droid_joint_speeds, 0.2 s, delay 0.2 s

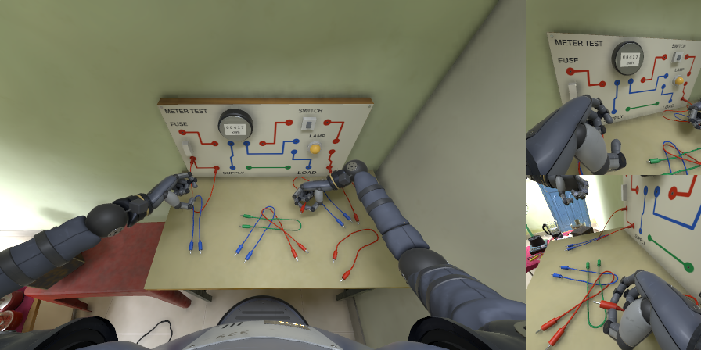R joints 27 25 -24 70 83 -87 -33, 468 -143 63, -56 33 -76, 54 84 -4, 1, tips 18 34 106, 20 56 108, 7 45 63, -10 42 57, -22 42 51. L joints -5 70 -25 124 35 -14 68, 450 203 192, 19 -67 -72, -97 0 -26, 16, tips 17 -25 106, 17 -69 108, 7 -43 74, -10 -40 66, -21 -39 60. Torso joints 749. Base. Head 0 52. Camera 126 0 694, 62 0 -78, 0 -100 0

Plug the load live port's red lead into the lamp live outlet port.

[-0.21, 0.10, 0.22, 0.23, -0.02, 0.26, 0.61, 1.00, 0.000, 0.000, 0.000, 0.000, 0.000, 0.000, 0.000, 0.000, 0.000, 0.000, 0.000, 0.000, 0.000, 0.000, 0.000, 0.00, 0.00, 0.01, 0.00, 0.00, 0.00, 0.00, 0.83, 0.000, 0.000, 0.000, 0.000, 0.000, 0.000, 0.000, 0.000, 0.000, 0.000, 0.000, 0.000, 0.000, 0.000, 0.000, 0.000, 0.000, 0.000, 0.00, 0.00, 0.00]
